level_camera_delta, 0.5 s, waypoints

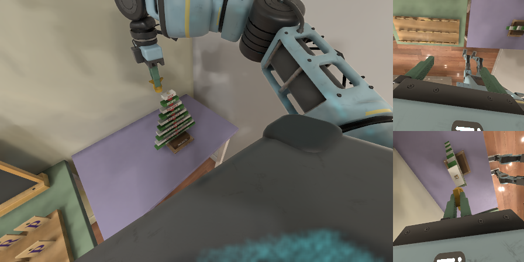R -142 248 431, 0 100 -1, 53 0 -85, 9. L -448 4 -20, 0 100 0, 84 0 55, 110. Base. Head -33 50. Camera 613, 0 77 64, 100 0 0

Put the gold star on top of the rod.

R499505504501499500491 L501500500
